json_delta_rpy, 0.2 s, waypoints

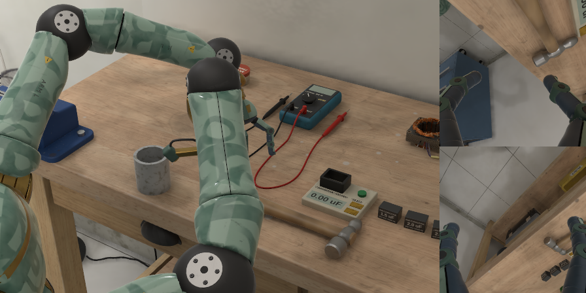R 354 58 1108, 0 0 -100, 0 100 0, 83, tips 0 -50 96, 0 49 97. L 453 283 1017, 22 -42 -88, 97 13 19, 50, tips 0 30 96, 0 -30 97. Camera 233 -713 1691, 14 83 -54, 98 -18 -3

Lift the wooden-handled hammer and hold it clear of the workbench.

{"right": {"position": {"x": -0.1, "y": 0.0, "z": 0.0}, "rotation": {"roll": 0.1, "pitch": 0.0, "yaw": 0.0}}, "left": {"position": {"x": 38.1, "y": -19.8, "z": -25.9}, "rotation": {"roll": -4.9, "pitch": 2.4, "yaw": 15.7}, "thumb": {"thumb_x": 0.0, "thumb_y": -0.1, "thumb_z": 0.2}, "index": {"index_x": 0.0, "index_y": -0.4, "index_z": 0.0}}}
